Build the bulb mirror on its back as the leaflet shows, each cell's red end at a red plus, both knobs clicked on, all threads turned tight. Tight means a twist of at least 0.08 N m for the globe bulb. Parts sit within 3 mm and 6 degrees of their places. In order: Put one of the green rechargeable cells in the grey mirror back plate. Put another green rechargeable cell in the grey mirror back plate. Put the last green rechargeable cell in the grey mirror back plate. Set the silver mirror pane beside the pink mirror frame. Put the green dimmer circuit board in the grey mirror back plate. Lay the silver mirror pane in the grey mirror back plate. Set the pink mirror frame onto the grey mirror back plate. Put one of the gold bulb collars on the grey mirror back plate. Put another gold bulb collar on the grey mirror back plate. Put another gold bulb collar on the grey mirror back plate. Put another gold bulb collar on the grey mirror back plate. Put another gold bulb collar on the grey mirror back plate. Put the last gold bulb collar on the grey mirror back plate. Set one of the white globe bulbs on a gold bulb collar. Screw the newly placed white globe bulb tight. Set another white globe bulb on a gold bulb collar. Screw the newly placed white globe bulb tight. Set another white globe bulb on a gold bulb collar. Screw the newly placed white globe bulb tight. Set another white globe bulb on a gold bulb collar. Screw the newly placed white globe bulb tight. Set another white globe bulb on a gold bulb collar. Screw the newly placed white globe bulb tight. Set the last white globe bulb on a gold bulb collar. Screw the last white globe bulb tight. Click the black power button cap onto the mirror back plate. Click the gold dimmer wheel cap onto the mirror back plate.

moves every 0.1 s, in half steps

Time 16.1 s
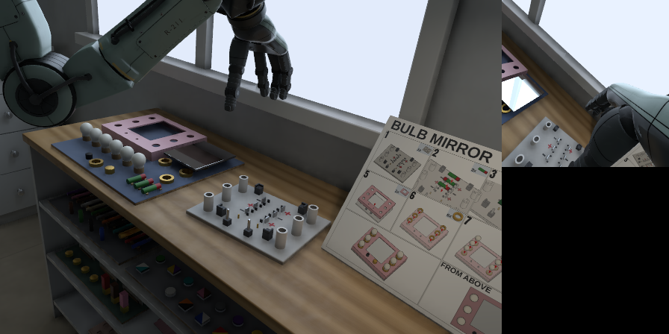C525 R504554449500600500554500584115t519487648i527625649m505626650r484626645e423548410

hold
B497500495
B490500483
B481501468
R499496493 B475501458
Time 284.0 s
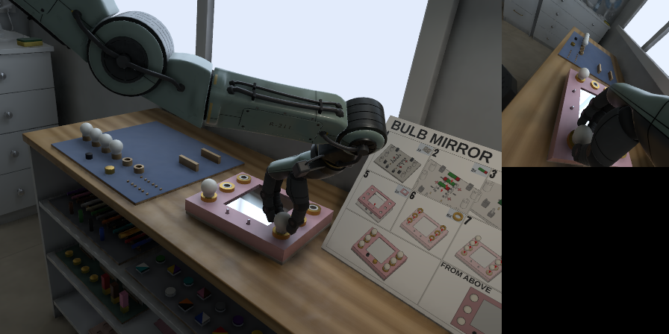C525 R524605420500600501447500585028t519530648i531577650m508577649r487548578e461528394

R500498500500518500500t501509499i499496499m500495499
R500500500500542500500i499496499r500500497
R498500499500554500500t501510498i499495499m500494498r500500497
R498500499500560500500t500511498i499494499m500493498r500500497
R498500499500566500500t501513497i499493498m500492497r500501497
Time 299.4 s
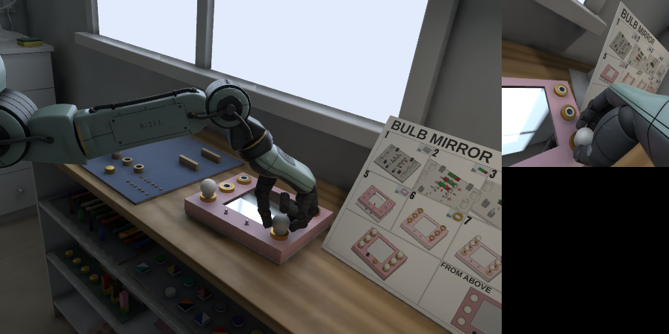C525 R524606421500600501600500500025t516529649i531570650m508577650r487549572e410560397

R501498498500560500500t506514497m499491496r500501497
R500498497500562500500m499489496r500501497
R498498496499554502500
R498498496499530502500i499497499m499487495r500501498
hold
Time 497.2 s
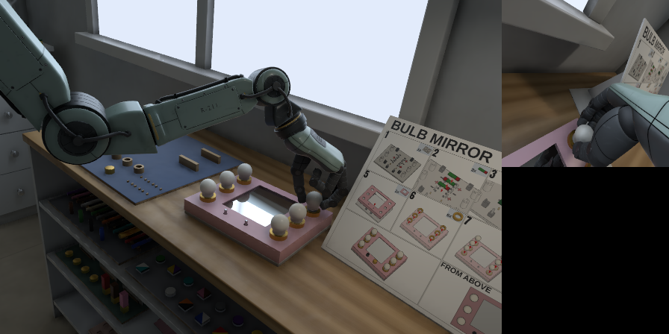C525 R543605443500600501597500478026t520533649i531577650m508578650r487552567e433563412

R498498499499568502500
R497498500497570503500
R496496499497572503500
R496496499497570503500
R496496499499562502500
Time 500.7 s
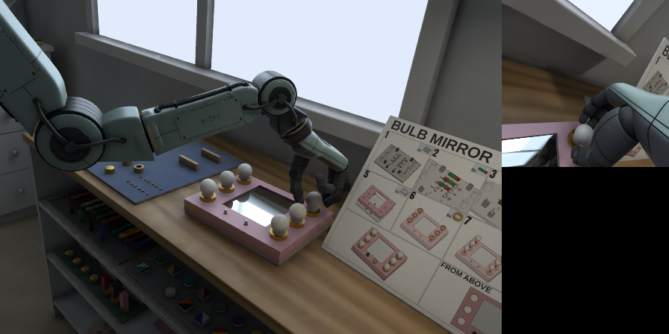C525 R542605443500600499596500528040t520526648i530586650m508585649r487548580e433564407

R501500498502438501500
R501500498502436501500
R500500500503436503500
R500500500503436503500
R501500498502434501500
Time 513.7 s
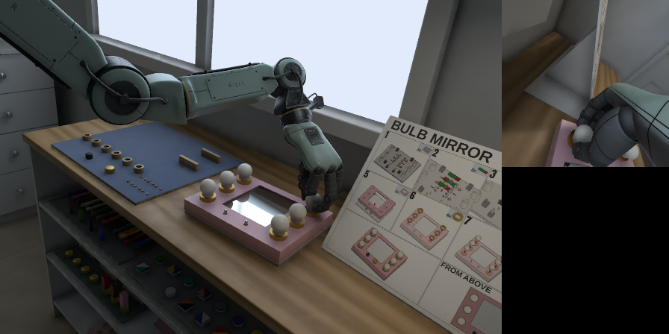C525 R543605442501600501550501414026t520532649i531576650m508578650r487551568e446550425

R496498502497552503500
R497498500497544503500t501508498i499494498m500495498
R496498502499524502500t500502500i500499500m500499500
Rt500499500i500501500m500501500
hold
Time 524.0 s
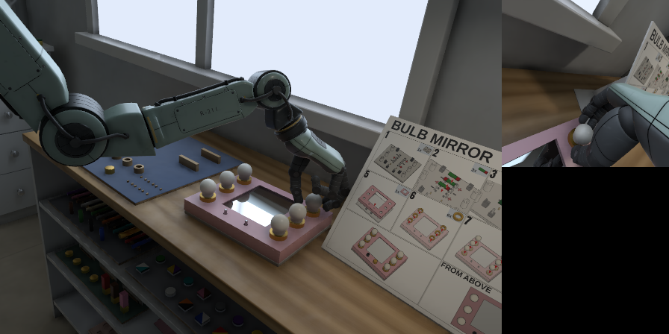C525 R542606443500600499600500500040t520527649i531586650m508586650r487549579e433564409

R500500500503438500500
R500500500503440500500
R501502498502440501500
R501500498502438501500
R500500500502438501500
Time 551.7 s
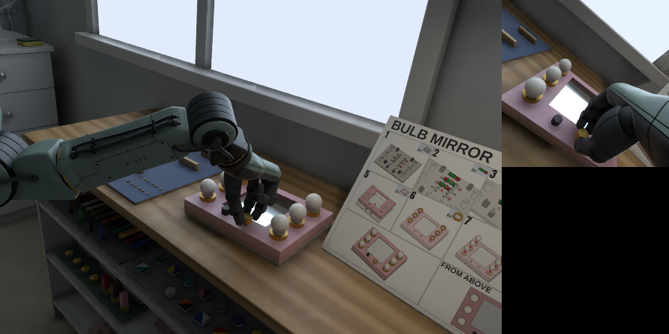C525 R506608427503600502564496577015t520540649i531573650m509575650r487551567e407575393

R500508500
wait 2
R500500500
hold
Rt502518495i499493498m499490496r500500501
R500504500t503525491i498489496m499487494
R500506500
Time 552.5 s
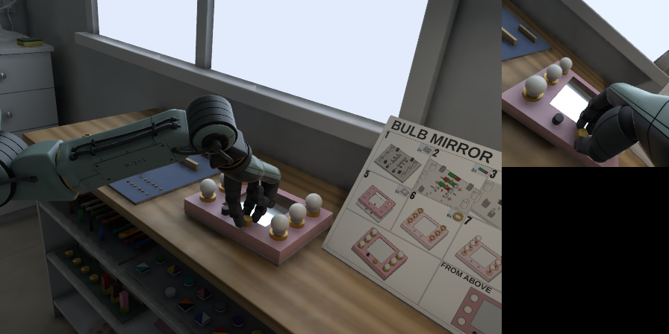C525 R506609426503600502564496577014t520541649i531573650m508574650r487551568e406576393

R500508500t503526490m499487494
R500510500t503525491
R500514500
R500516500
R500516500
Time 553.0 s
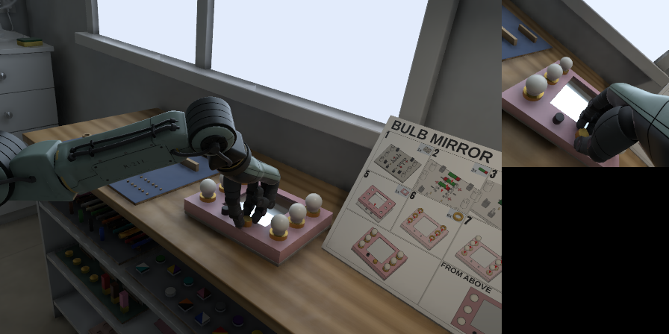C525 R506609426503600503564496577013t520541649i531572649m508574649r487551568e406576393

hold
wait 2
R502510501
R499504502
R499498502
R502494501
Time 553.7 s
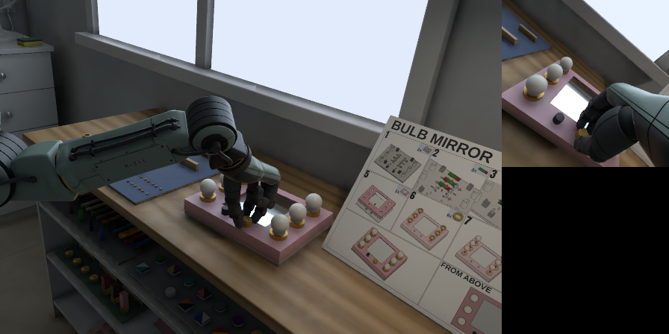C525 R506609426503600502564497577013t520541649i531572649m508574649r487551568e406576393

R500494500
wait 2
Rt501513496i499494498m500494497
Rt500501500i500500501m500499500
Rt500499500i500501500m500501500
hold
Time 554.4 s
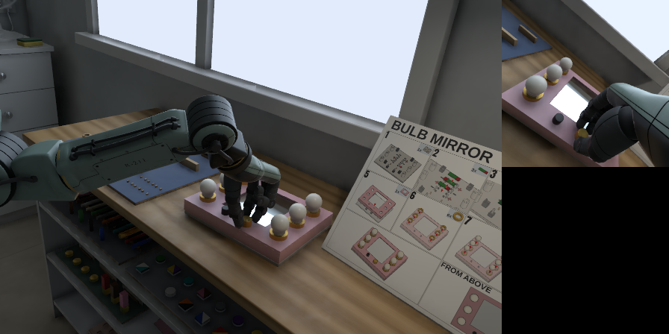C525 R506609426503600502564496577017t520539649i531574650m508575650r487551568e406576393

Rt500500499i500501499m500501499
hold
Rt500496500i500505500m500505500r500500501
Rt500490500i500508501m500508501r500498505
Rr500499506
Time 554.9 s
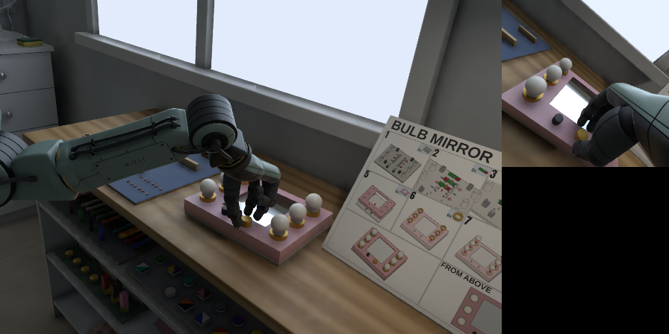C525 R506608426503600502564496577030t520532649i531580650m508582650r487550571e406576393

Rt499495500m500503500r500499506
R500500500t499500500m500499500r500499506
Ri499500500r500499505
R500490500t500498500i499503500m501502500r500499504
R500472500t500494500i500506500m501506500
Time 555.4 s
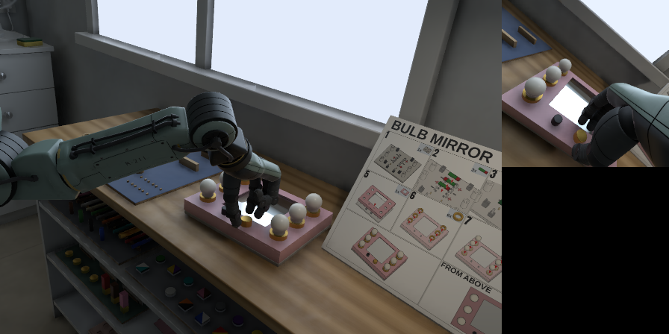C525 R506607426503600502564496577036t519529649i530584650m508584650r487549579e407575393

R497456497t500491500i500509500m500509500
R491446492t500489500i500511500m500511500
R481442479
R466442465m500504500
R458448456
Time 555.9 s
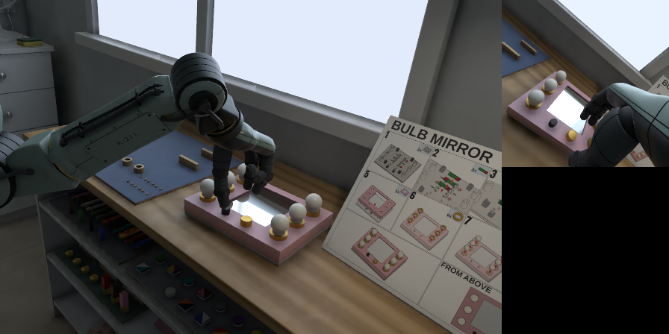C525 R500591421504600502564496577060t519517649i531596650m508596650r487548579e407575392

R458458456
R463468460
R470474468
R479480478
hold
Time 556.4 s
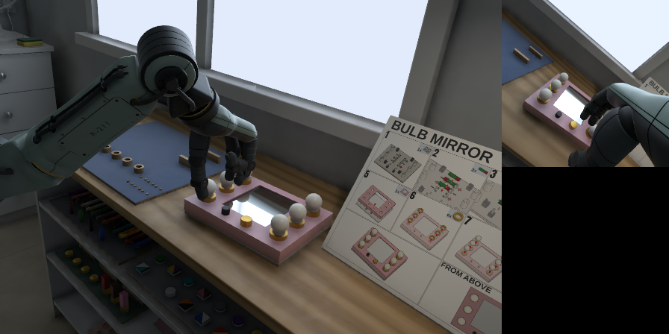C525 R492583412504600503564496577060t519517649i531596650m508596650r487548579e404576390

hold
hold
R500500500
hold
hold
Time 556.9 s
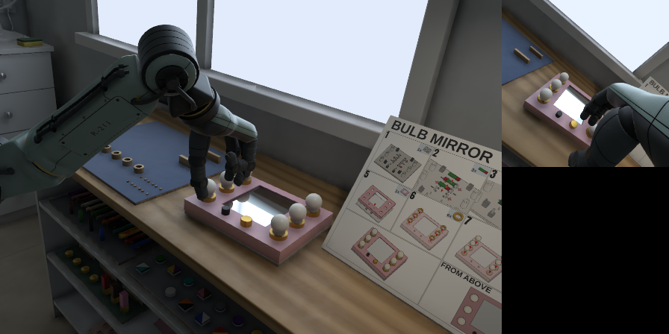C525 R492583412503600502564496577060t519517649i531596650m508596650r487548579e405576390

hold
hold
hold
hold
hold
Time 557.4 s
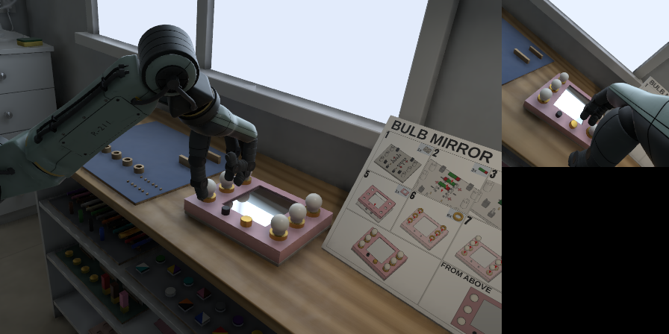C525 R492584412503600502564496577060t519517649i531596650m508596650r487548579e405576390

done
